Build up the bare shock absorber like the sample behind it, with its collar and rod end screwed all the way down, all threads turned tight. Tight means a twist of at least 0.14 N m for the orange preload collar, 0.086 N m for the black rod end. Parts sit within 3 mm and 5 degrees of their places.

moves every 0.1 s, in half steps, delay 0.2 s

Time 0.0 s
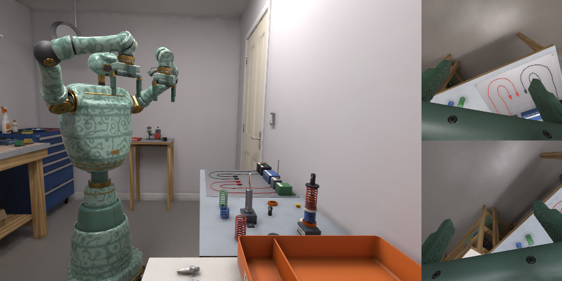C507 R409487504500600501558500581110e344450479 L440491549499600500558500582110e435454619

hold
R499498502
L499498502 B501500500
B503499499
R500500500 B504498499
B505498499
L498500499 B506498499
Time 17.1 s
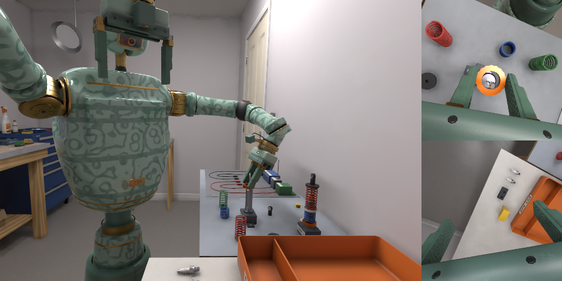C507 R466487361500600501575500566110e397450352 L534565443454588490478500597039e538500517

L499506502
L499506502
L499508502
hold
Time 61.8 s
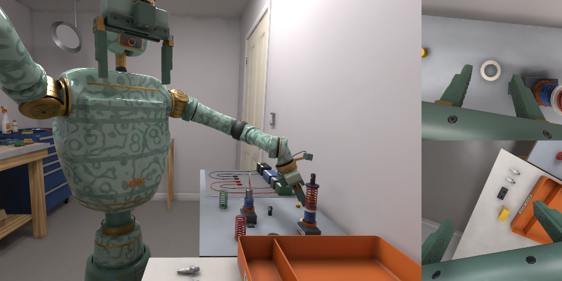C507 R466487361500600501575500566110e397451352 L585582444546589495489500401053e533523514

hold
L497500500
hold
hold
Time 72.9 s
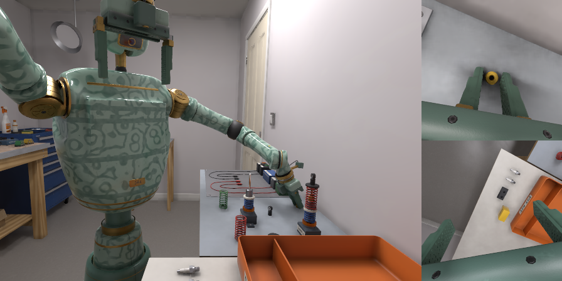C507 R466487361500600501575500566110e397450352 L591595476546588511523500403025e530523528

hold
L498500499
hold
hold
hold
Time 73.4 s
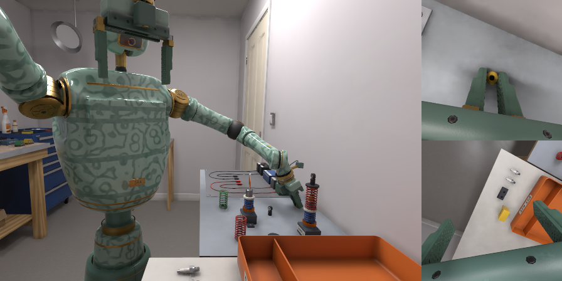C507 R466487361500600501575500566110e397450352 L591595475546588511523500403016e530523528

L494484498
L485466493
L469450485
L451440475
L436434468
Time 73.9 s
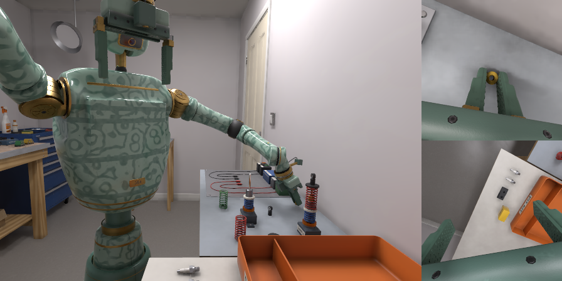C507 R466487361500600501575500566110e397450352 L588589473546588510522500403016e530520530

L428430465501500498500
L425430462
L425432459
L425434459
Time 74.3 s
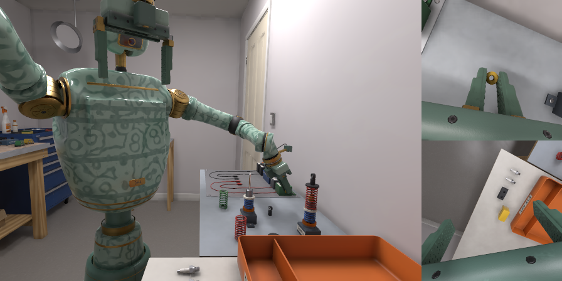C507 R466487361500600501575500566110e397450352 L573573466547587510522500402016e531517531

L425434459
L425434459
L423434458
L422438457500500503500
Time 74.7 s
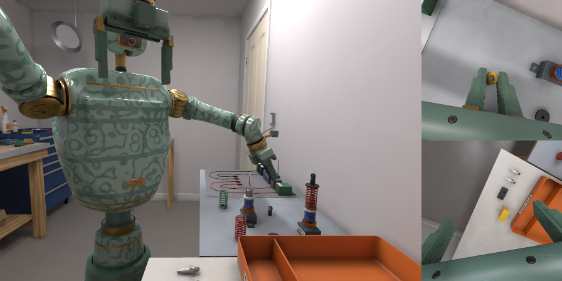C507 R466487361500600501575500566110e397450352 L556559457547587510522500402016e534514524

L421448454
L424468454e520438428
L432486460e513444433
L450498470500498503500e504470447
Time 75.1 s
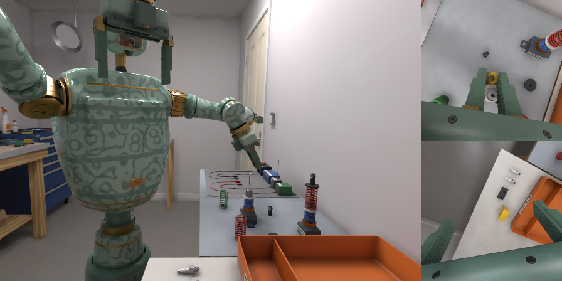C507 R466487361500600500575500566110e397450352 L539548447547588510522500402016e539503510

L465504479
L482504490
hold
hold
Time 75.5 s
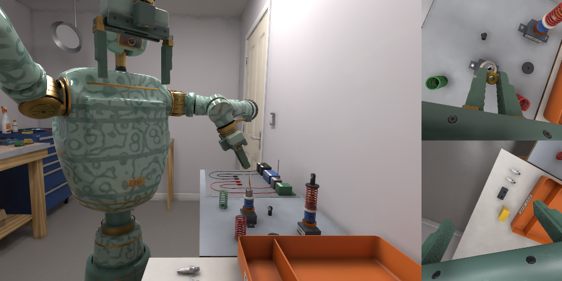C507 R466487361500600501575500566110e397450352 L531548443546588511523500403016e539499502

L513504503
L523508506
L522510508
L515510504
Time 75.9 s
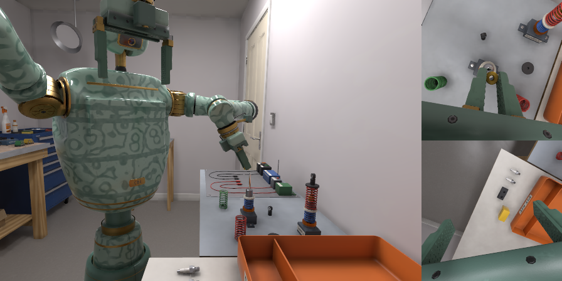C507 R466487361500600501575500566110e397450352 L534549443546588511523500403016e539501503

L506510502
L500510500
L498512499
L500510500
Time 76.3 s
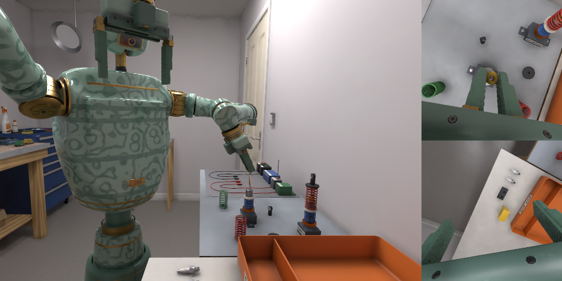C507 R466487361500600501575500566110e397450352 L536551444546588511523500403016e539503505

L500508500
L500504500
hold
hold
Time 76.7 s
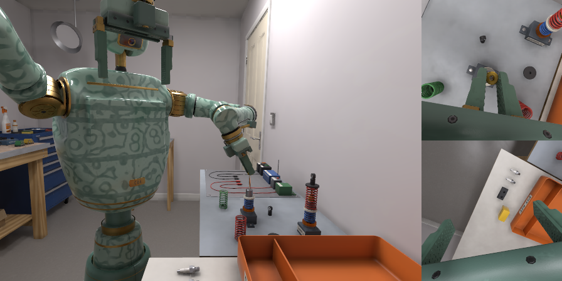C507 R466487361500600501575500566110e397450352 L536553444546588511523500403016e539504505

hold
hold
L500512500
L500526500
L500540500
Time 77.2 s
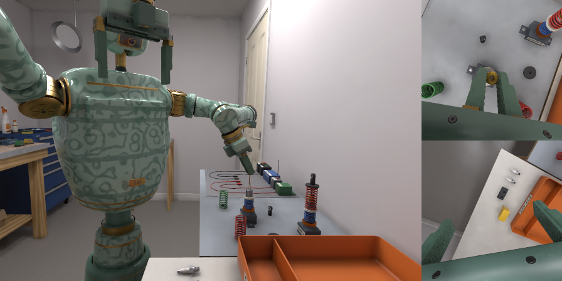C507 R466487361500600501575500566110e397450352 L536553444546588511523500403016e539505505

L500540500
L498538499e492538504
L498534499e492536504
L498526499e495522503
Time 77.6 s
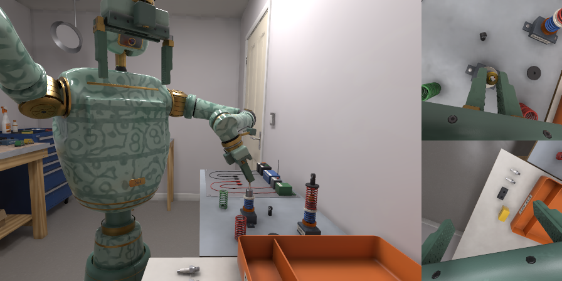C507 R466487361500600501575500566110e397450352 L536562444546588511523500403015e537512506

L498516499
L498506499
hold
hold
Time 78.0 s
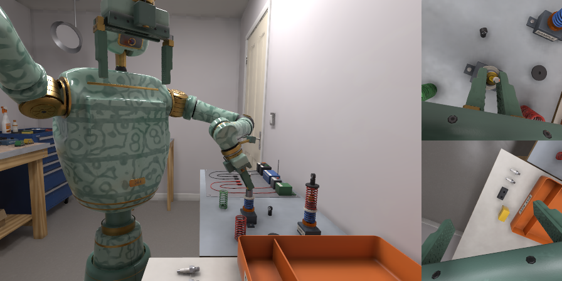C507 R466487362500600500575500566110e397450352 L536566444546588511523500403015e536515506

L498504499499502502519
hold
L500500500500500500500
hold
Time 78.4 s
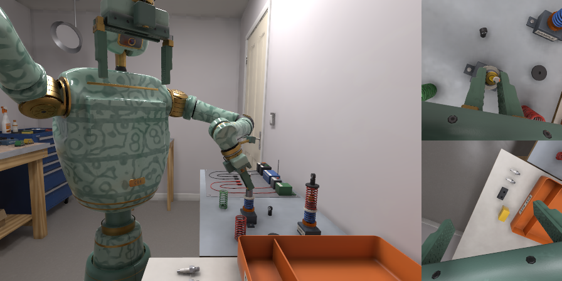C507 R466487361500600501575500566110e397450352 L536567444546588510522500402034e536516506

L497498500
L488498496498496499500
L478498490500494497500
L475498483501494498500
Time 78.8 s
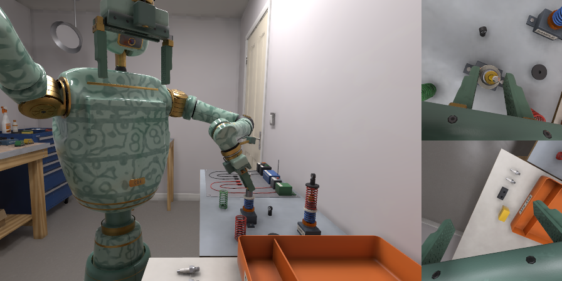C507 R466487361500600501575500566110e397450352 L535567443546588511523500403034e536515505

L478498477501494498504
L479502465
L482504452500500500513
L481508431499504502500
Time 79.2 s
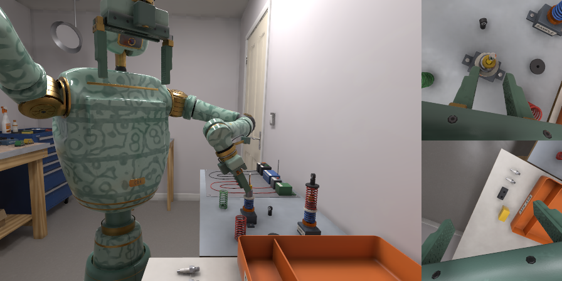C507 R466487361500600500575500566110e397450352 L530567439547587513527500404038e536514496

L481510415499506502500
L481512415499506502500
L484514425499506502500e472528439
L490516448e476530460
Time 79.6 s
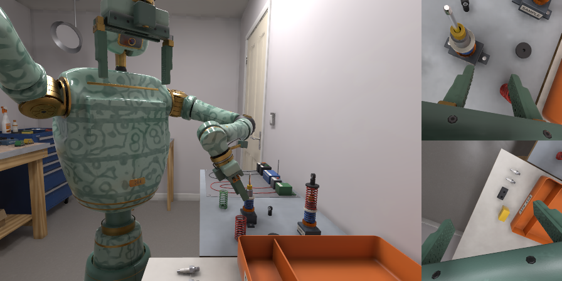C507 R466487361500600500575500566110e397450352 L526569423546588512525500403049e532516480

L494518472
L498510490
hold
hold
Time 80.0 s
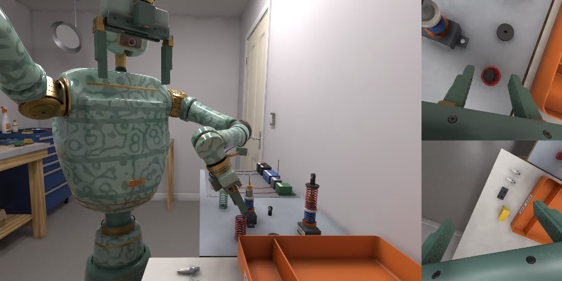C507 R466487361500600501575500566110e397450352 L524573413546588511523500403049e528521474

L500500500
L500502500
L502514501
L504528501
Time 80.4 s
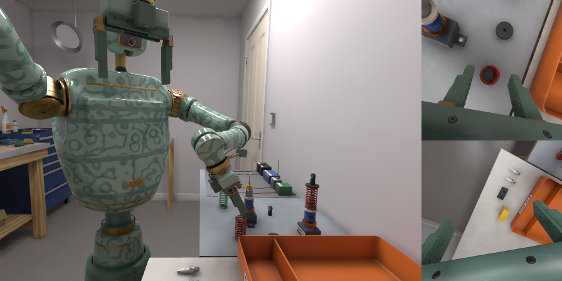C507 R466487361500600501575500566110e397451352 L524573413546588511523500403049e528521474

L502538501
L502542501
L500536500
L500526500
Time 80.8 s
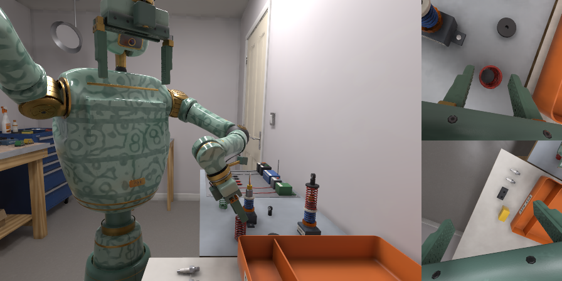C507 R466487361500600501575500566110e397451352 L525581413546588511523500403049e526527475

L499512502
L499504502
hold
L500498500500502500493
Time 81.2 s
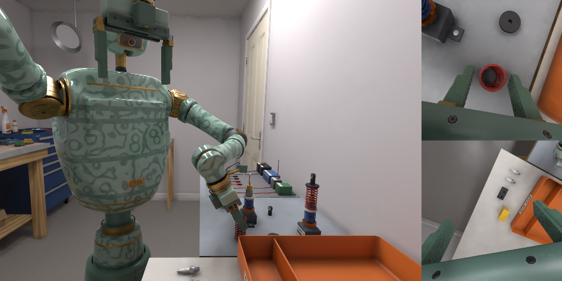C507 R466487361500600501575500566110e397451352 L525584413546588511523500403049e525529476

hold
hold
hold
L499500502500498500460
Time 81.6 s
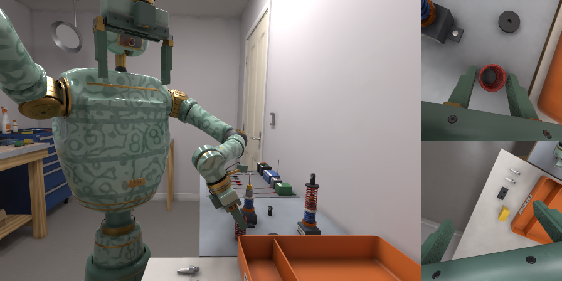C507 R466487361500600501575500566110e397451352 L525584413546588510522500402042e525529476

hold
hold
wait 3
L501482506
L503462513
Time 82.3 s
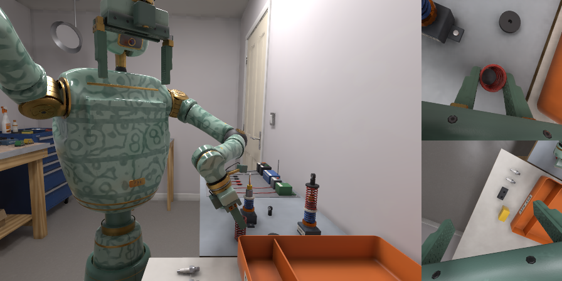C507 R466487361500600501575500566110e397451352 L525584413546588511523500403032e525529476

L507440526
L513424541500498500500
L516414554501496498500
L516410559
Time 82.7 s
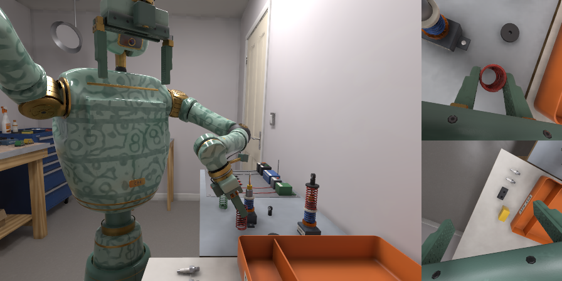C507 R466487361500600501575500566110e397451352 L526572419546588510523499403032e531521480

L518412561e532408546
L517416555503496500500e525414546
L513424539
L509432520502500501500
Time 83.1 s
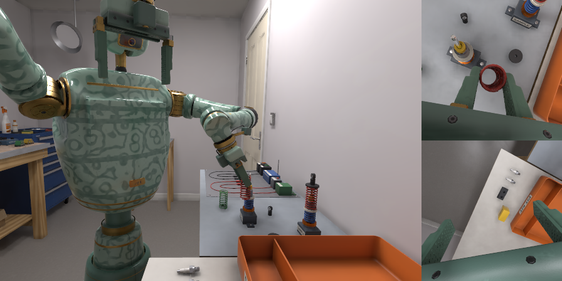C507 R466487361500600501575500566110e397450352 L531551432547588511525500403032e538502490

L509442515500502500500
L509452520500502500500
L513460539500502503500e503464547
L515470548500502503500e503472559
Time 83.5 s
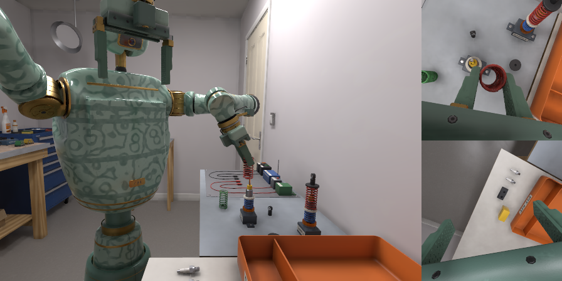C507 R466487361500600501575500566110e397451352 L533539436546588511523500403032e539492495

L511494540e502496545
L505518522e501514521
L504540508
L502552501
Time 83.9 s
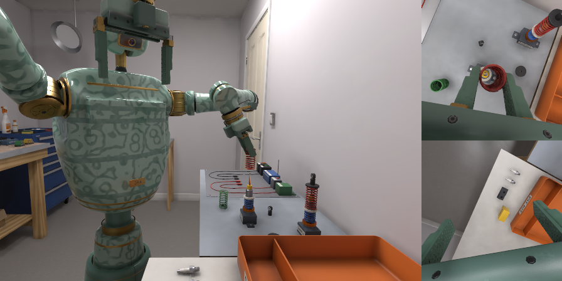C507 R466487362500600501575500566110e397451352 L535539443545589510522500403032e539491505

L500548500
L499536502
L499518502
L498504499
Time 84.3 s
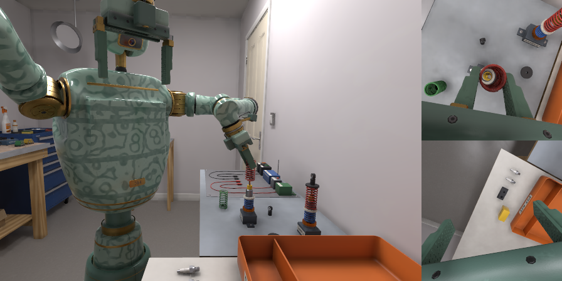C507 R466487361500600501575500566110e397451352 L536549444545588511523500403032e539498505

hold
hold
L499510502500502500500
L496520502
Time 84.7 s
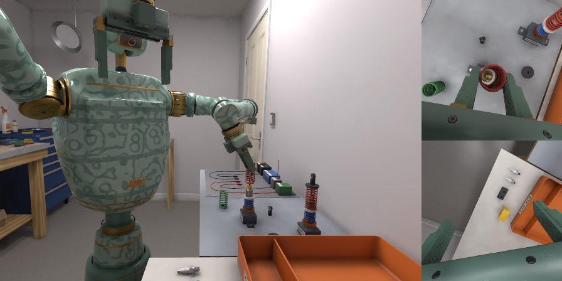C507 R466487361500600501575500566110e397451352 L536550443546588511523500403032e539498505

L497522500
L500520500
L500516500
L499514502
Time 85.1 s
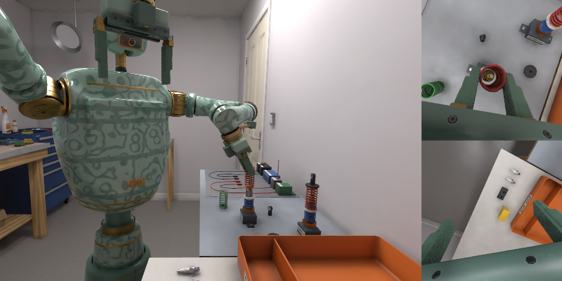C507 R466487361500600501575500566110e397451352 L535555443546588510522500402032e539502505

L499520502
L500526500
L500524500
L499516502
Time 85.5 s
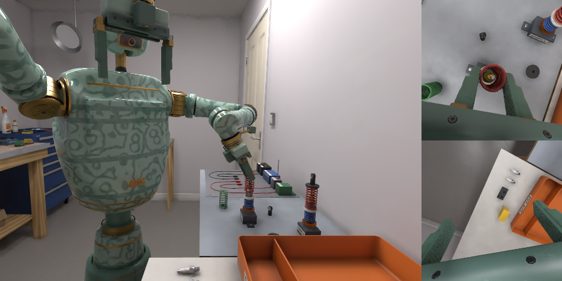C507 R466487361500600501575500566110e397451352 L535559444546588510522500402032e539505505

L497508500
hold
hold
L499500502500500500518
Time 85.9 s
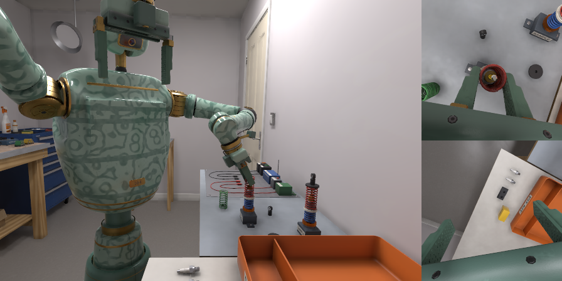C507 R466487361500600501575500566110e397451352 L535562444546588510522500402032e538507505

hold
hold
L500498500
L498498499500498500500
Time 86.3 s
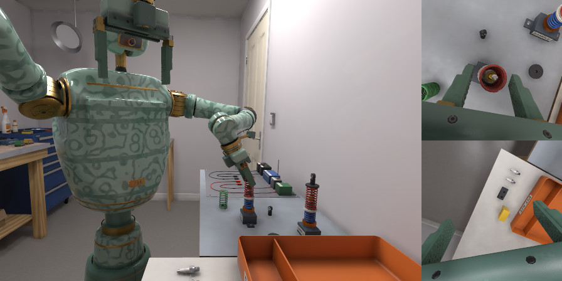C507 R466487361500600501575500566110e397451352 L535562444546588510522500402050e538507505

L487504494498490499500
L474510491498482499500
L471514484501478498500
L475516477501476498500
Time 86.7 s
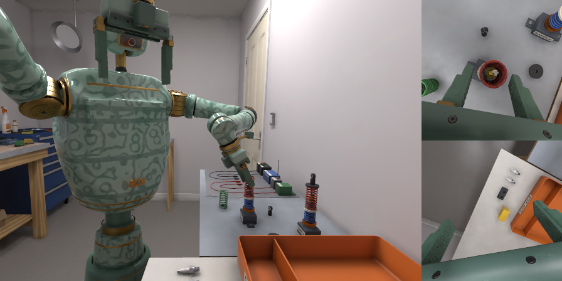C507 R466487361500600500575500566110e397451352 L533563443545588513529499404050e538506501

L484518466500476500500
L493522458500480500503
L508526449500488500500e485526452
L524530442e483540463
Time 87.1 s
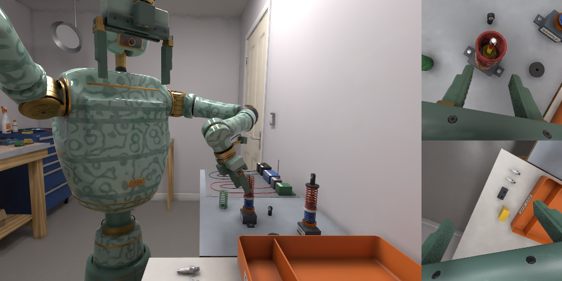C507 R466487361500600500575500566110e397450352 L529567435543588522545500411053e537506488

L546536440499512502500
L567540443499528502500
L577540449497534500500
L575540455498532499500
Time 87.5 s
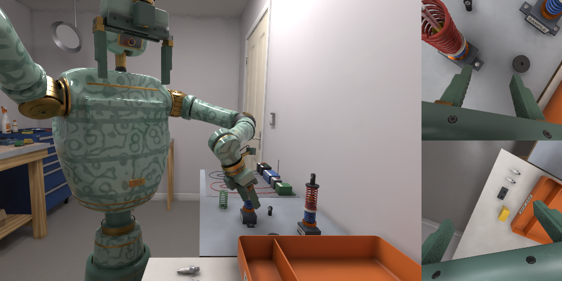C507 R466487361500600501575500566110e397450352 L538575422543588519539501408053e533516482

L554534469498524499500
L531526481498514499500
L512514492
L504504498
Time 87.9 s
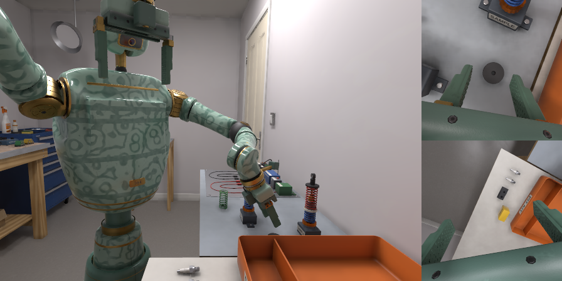C507 R466487361500600501575500566110e397450352 L550583415545588512523501403053e530523481

hold
hold
L502512501
L506526502
L506536502
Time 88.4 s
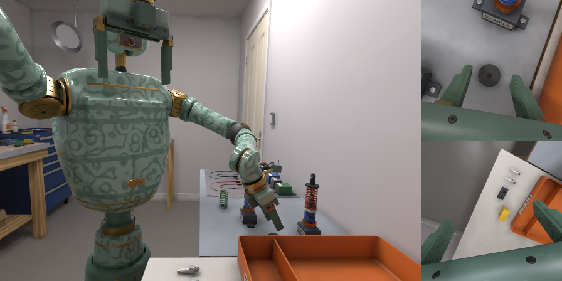C507 R466487361500600501575500566110e397450352 L550585415546588511522500402053e530524481

L504540501498500499500
L500536500
L498524499
L499510502
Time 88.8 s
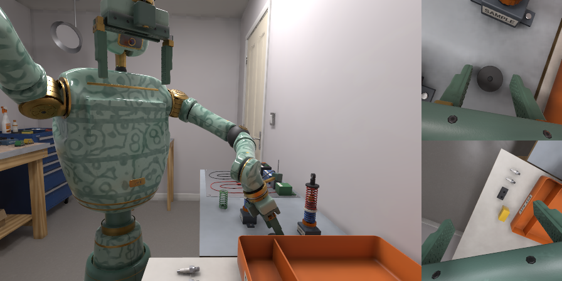C507 R466487361500600501575500566110e397450352 L551594415546588510522500403053e528527480

L499502502
hold
L500500500500500500493
hold
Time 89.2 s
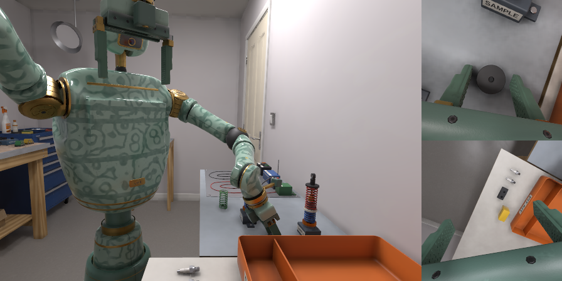C507 R466487361500600501575500566110e397450352 L551595415546588510522500402053e527528480

L499498502
hold
hold
L500498500500502500460
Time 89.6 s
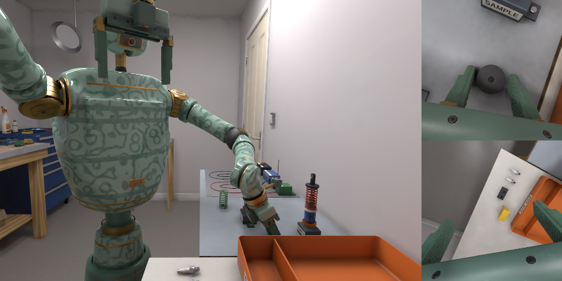C507 R466487361500600501575500566110e397450352 L551595415546588510522500402046e527528480

L500498500500502500460
L500500500500500500490
L500500500500498500490
L499498502500500500490
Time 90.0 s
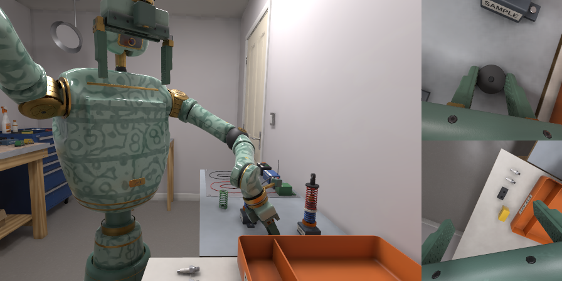C507 R466487361500600501575500566110e397450352 L551595415546588510521500402037e527528480

hold
hold
L498500499
hold
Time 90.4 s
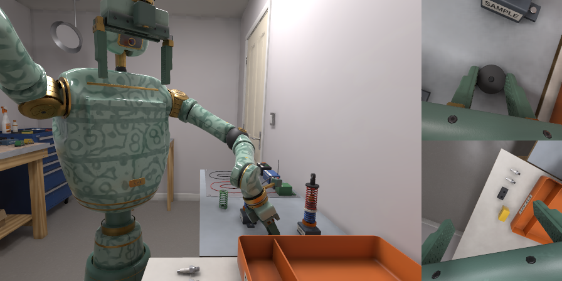C507 R466487361500600501575500566110e397450352 L551595415546588510521500402037e527528480

hold
hold
L496482505
L489462507
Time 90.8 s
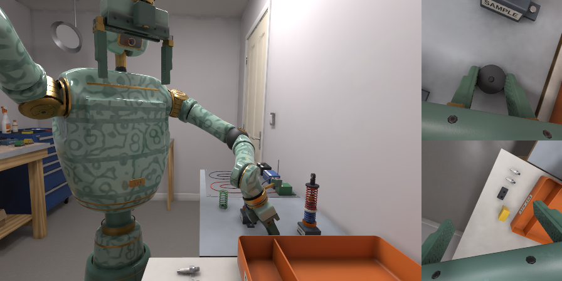C507 R466487361500600501575500566110e397450352 L551595415546588510521500402037e527528480

L473440514500498500500
L458424523
L449412528
L444408531e524444515
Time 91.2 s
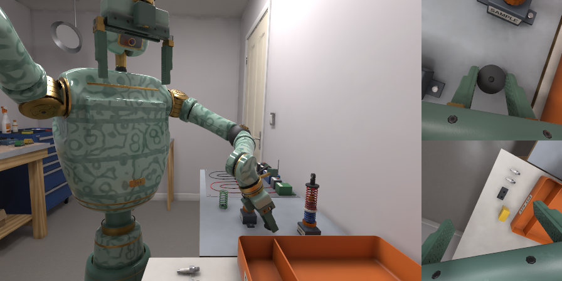C507 R466487361500600501575500566110e397450352 L546583418546588509522499402037e531524484

L442408533502496501500
L444410534
L452418541
L462428549
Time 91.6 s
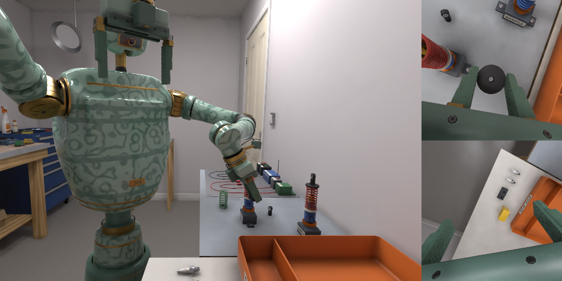C507 R466487361500600501575500566110e397450352 L534563425546588510523499403037e536510487

L475442559
L485458565502500501500
L493474556502502501500
L498484540
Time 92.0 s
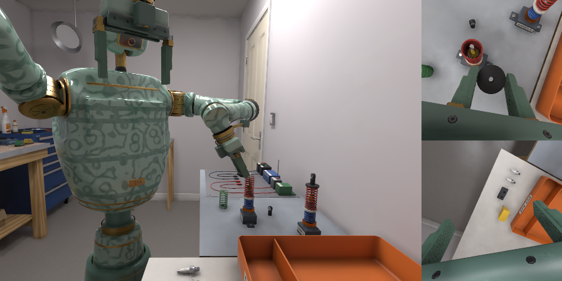C507 R466487361500600501575500566110e397450352 L528549438546588509522499403037e539497495

L501492521
hold
hold
hold
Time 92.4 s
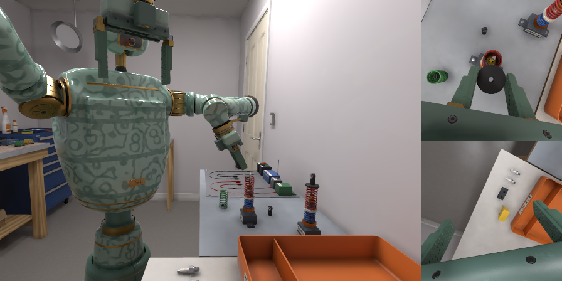C507 R466487361500600501575500566110e397450352 L528548442546588510522500402037e539495500

L515504504
L532506508
L538508510
L532510508
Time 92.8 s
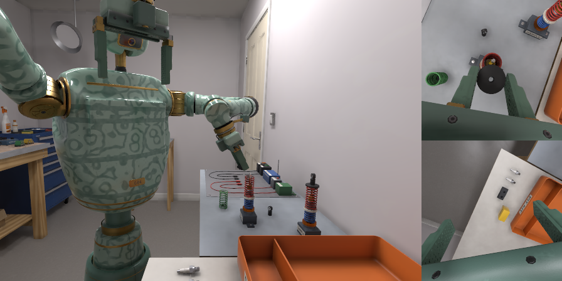C507 R466487361500600501575500566110e397450352 L532549443546588510522500402037e539497502

L517510504
L504512501
L500512500
L500512500
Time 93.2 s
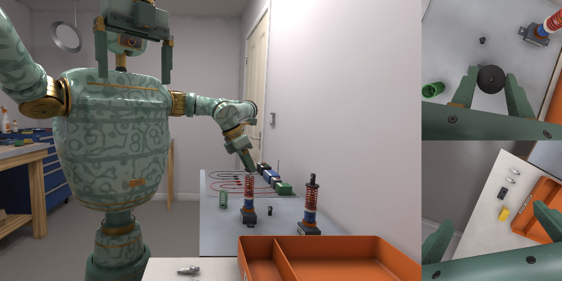C507 R466487361500600501575500566110e397450352 L536551444546588510522500402037e539500506

L500506500
hold
L497500500
hold
